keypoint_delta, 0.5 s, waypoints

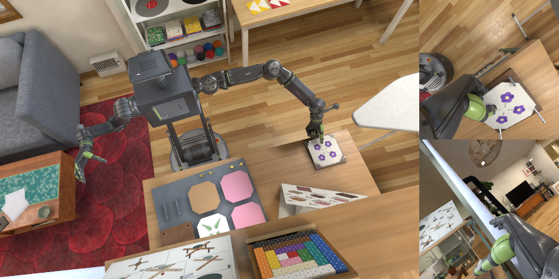R -670 1015 332, 79 8 -61, -56 -32 -77, 96, tips 15 -12 123, 21 106 124, 4 106 125, -13 107 122, -28 104 102. L 430 1335 547, 21 50 -84, 12 -86 -49, 7, tips 15 -31 124, 15 -64 125, 6 -43 71, -10 -41 62, -22 -39 57. Base. Camera 2226, -12 91 40, 99 14 0

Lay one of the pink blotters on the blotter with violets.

R500500500500500501500500500 L491495535500497498499504502t500500500i500500500m500500503r500501503l501500502
